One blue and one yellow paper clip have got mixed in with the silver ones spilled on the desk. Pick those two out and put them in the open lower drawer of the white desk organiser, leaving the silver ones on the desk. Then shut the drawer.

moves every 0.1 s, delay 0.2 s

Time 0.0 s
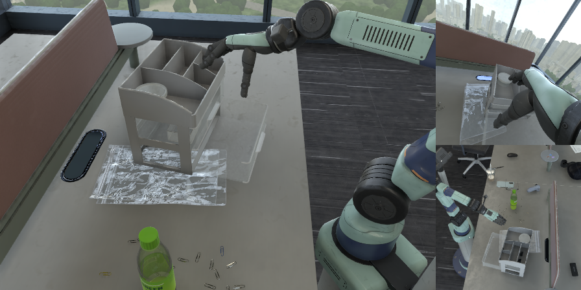C541 R505608433457590490423469556096t515488623i521606624m504606625r487607622l472604602e630573374

hold
Rm500498500
Ri498500500m500481499r500489501l500498501
Ri496500500m500456485r500458494l502476507
Ri495500500m502445462r502437467l506446496
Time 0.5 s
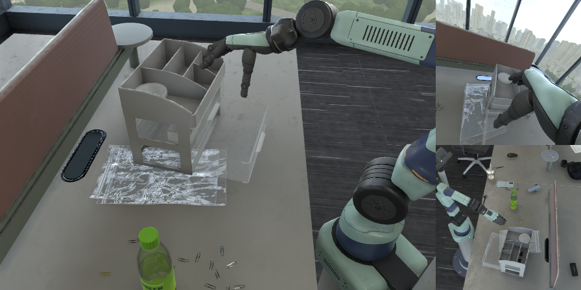C541 R505608433457590490423469556096t515488623i521606624m504600625r487604622l472604603e630573374

Rm502460457r503450448l507440468
Ri498500500m502483470l505462455
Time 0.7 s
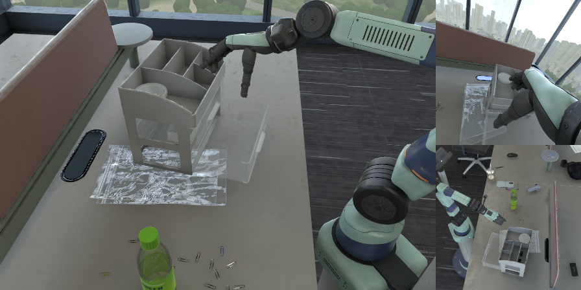C541 R505608433457590490423469556080t515488623i517606624m504560609r488561613l474576609e630573374

Rl501489465
Rm500499494l500500486
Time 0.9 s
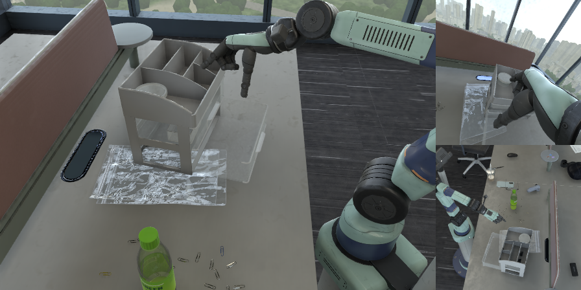C541 R505608433457590490423469556071t515488623i516604624m506544582r490539575l479538576e630573374

Rt500501500i500499500m500500495r500501495l500501494
R500501497501500501500t500512501i500489501
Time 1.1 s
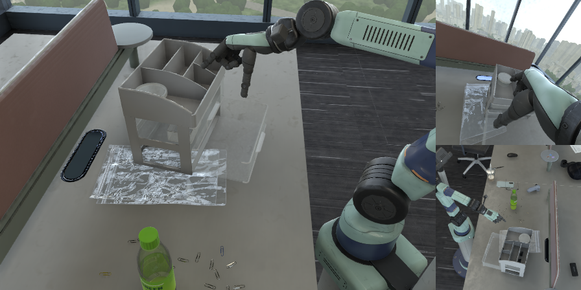C541 R505608433457590491423469556072t515488623i515605624m506543578r490539571l478538563e630573373

R500502494503499502500t500515501i500487501
R500504486505499504500t500513499i500485495
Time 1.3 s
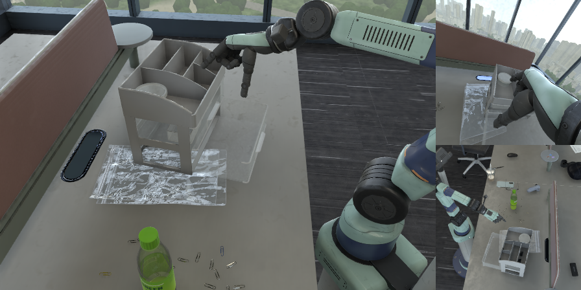C541 R505608433457590491423469556066t515491624i515601625m506544575r490540567l478539560e630573373

R500508478508498506500t500511492i500486487
R500514468510496508500t500513484i500487483
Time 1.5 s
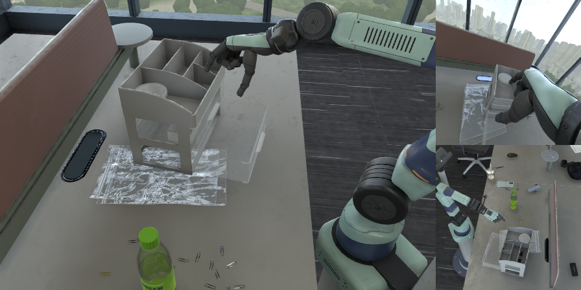C541 R505609432456589492423467555049t515502624i515590624m506544574r490540566l479539560e632573373

R499520460512495510500t501510485i501490488
R499526457511493509500t501511490i501490495
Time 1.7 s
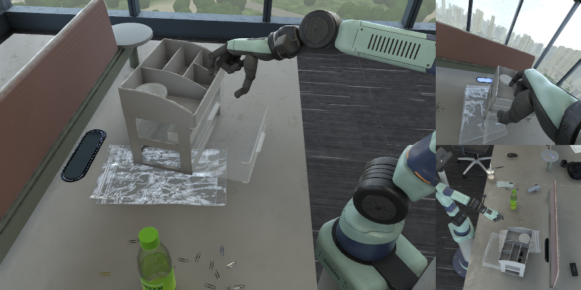C541 R505610428452588496424461552036t516511617i516580613m506544574r490540566l479539560e635575371

R499531456509492507500t501511496i501489499
R499535458506490504500i501489500
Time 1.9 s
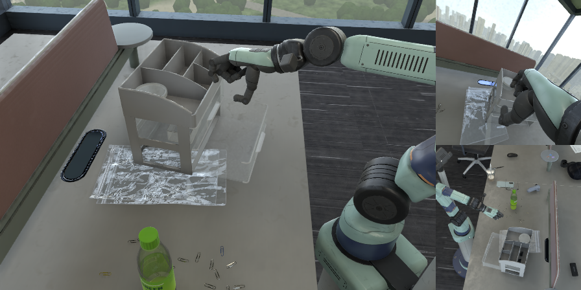C541 R504614421448585500425454547027t516517608i516574608m506544574r490540566l479539560e640578370

R499538460503489502500t501509499i501495500
R498540463501488500500t501506500i501496500
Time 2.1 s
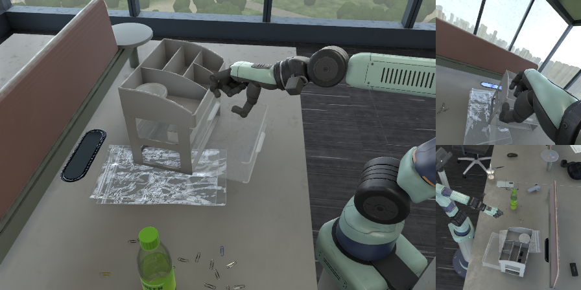C541 R504619415445584501424450541016t517524607i517567608m506543574r490540566l479539560e643579371

R498542465500488498500t500505500i500498500
R498543467499488496500t499496499i500497499r500500499
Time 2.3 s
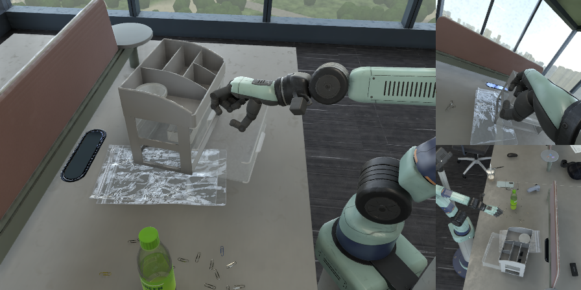C541 R504625409445583499422449536010t517528606i518565608m506543574r490540566l479539560e645579376

R498545468499488495500t500503497i501491496m500500497r500500497l501501498
R498546469498487493500t500500499i500498499m500501500r500500499l500500499
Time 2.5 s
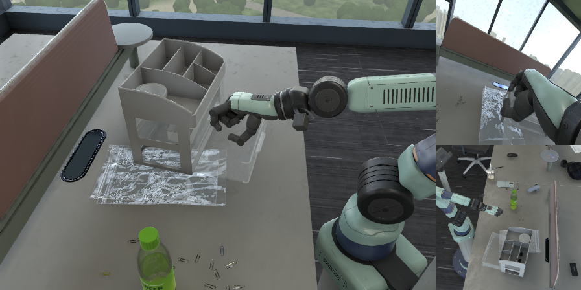C541 R504631403446584495419450531009t517529606i518563608m506543574r490540566l479539560e645578381

R498546471497487491500t501507498i501495498m500500499r500500499l500501498
R498547472496486487500t500500502i499505503m500500502r500500502l500500501
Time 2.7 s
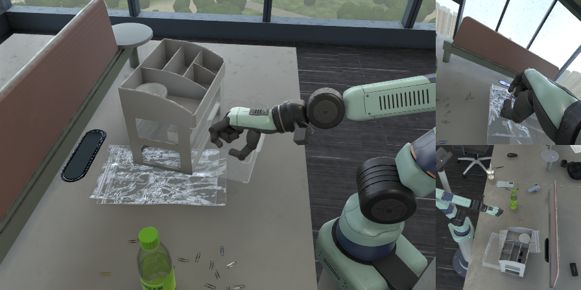C541 R504639398449586491416453526005t517530605i519558605m506543572r490540564l479539559e643576388

R497547473495486484500t500500502i499504502
R497548474495485480500
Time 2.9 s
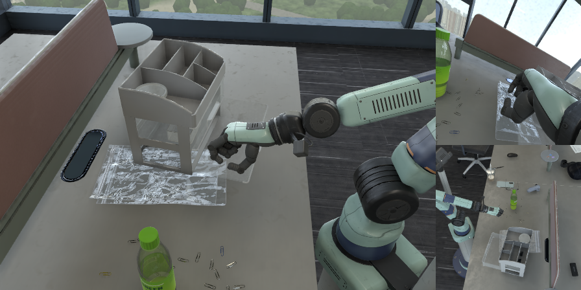C541 R503646394455588486411458520003t517533605i519559606m506543573r490540565l479539558e639574395

R496548475495485479500
R497549477495486478500
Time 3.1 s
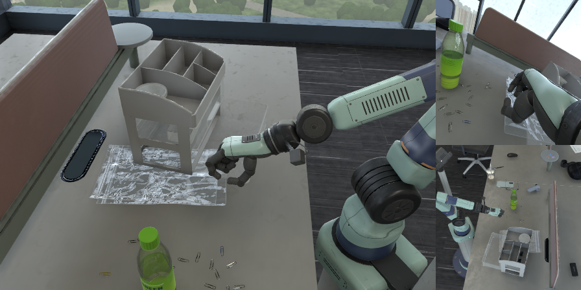C541 R503653389465592480406467514007t517531607i518563608m506543574r490540566l479539559e632572402

R497549478496487480500
R498545480497489483500
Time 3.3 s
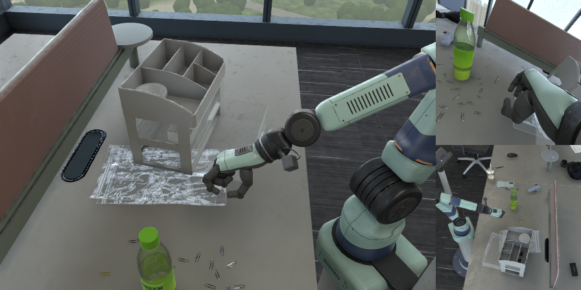C541 R503661385478594475402479507007t517531607i518563608m506543574r490540566l479539560e623569405

R498540483498492487500
R498530488498495492500
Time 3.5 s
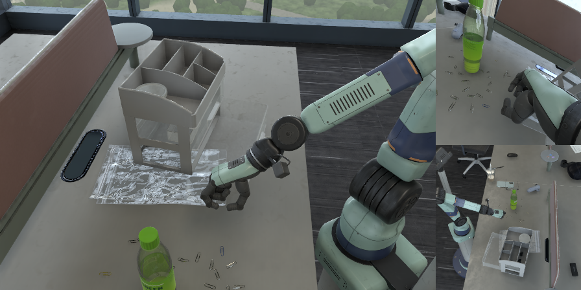C541 R503669382490596472401490501007t517531607i518563608m506543574r490540566l479539560e613567406

R499522492499497495500
R499513496
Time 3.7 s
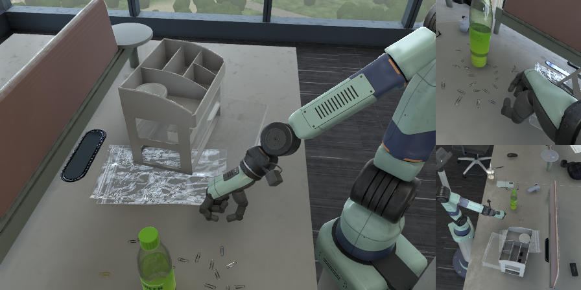C541 R503674379497596471400496497007t517531607i518563608m506543574r490540566l479539560e606566403

hold
hold
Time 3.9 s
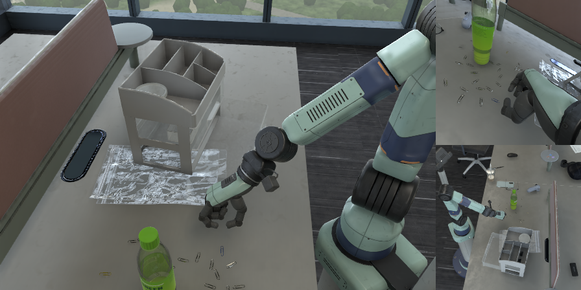C541 R503677378499596471400497496007t517531607i518563608m506543574r490540566l479539560e602565399

hold
hold
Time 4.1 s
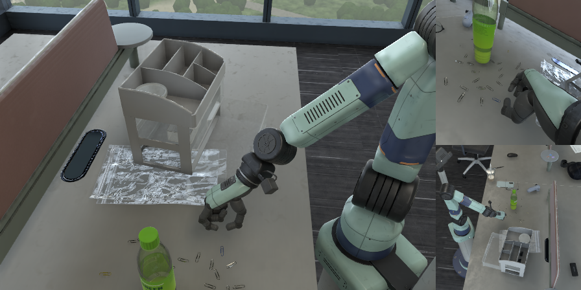C541 R503678378499596471400498496007t517531607i518563608m506543574r490540566l479539560e601565398

R500501500
R500504499500501500500
R500509497500502500500
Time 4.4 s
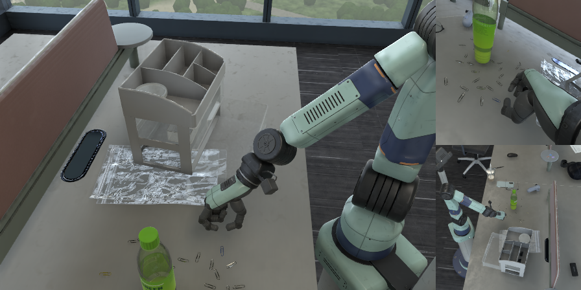C541 R503678378499596471400498496007t517531607i518563608m506543574r490540566l479539560e601565398

R500517495500504500500
R500525493500505500500
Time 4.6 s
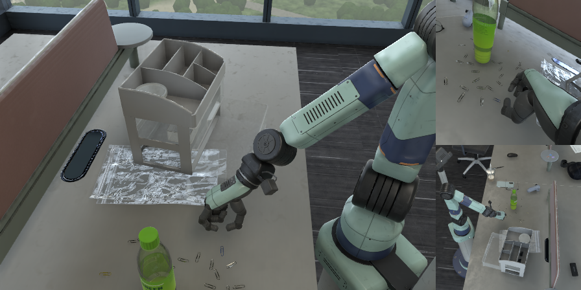C541 R503679378499596471400498497007t517531607i518563608m506543574r490540566l479539560e600565397

R499529491500506500500e470503447
R498530491500506501500e468507443
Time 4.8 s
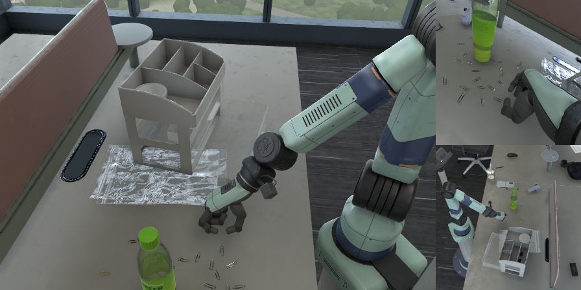C541 R503682377498596471400498499007t517531607i518563608m506543574r490540566l479539560e597565392

R498526492
R498521495500503501500
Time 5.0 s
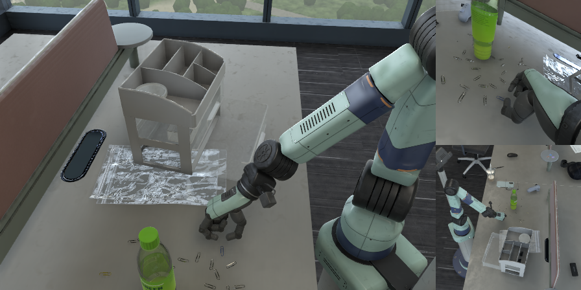C541 R503687375498596471400498502007t517531607i518563608m506543574r490540566l479539560e592566383

R499515497
R500510498
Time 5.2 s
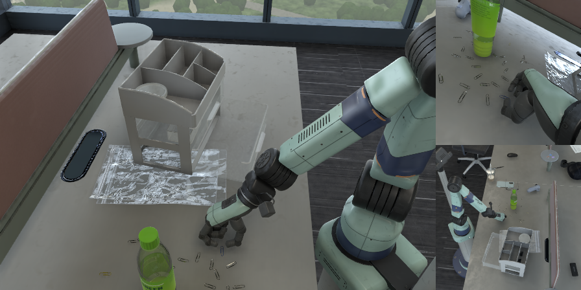C541 R503691374496596471400497504007t517531607i518563608m506543574r490540566l479539560e588567375

hold
hold
